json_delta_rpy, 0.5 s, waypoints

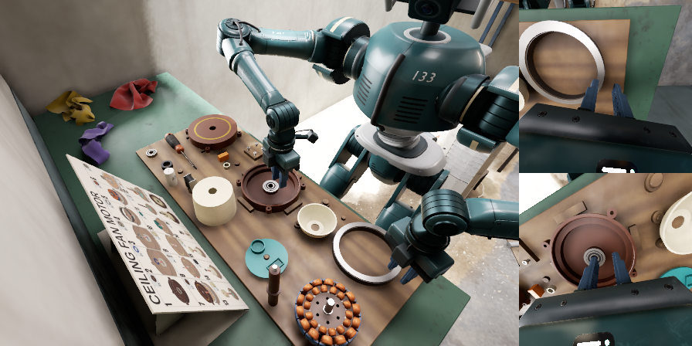R 383 -109 898, 0 0 -100, 19 98 0, 26. L 371 258 896, 0 0 -100, 25 97 0, 26. Base. Camera 780 286 1485, -45 -55 -71, -76 64 -1

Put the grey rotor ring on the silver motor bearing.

{"right": {"position": {"x": -27.8, "y": 117.2, "z": 20.0}, "rotation": {"roll": -0.1, "pitch": 0.1, "yaw": 1.2}}, "left": {"position": {"x": -1.5, "y": -8.8, "z": -5.0}, "rotation": {"roll": 0.1, "pitch": -0.4, "yaw": -0.3}}, "base": {"forward": -0.6, "left": -0.1, "turn_left": 0.0}}
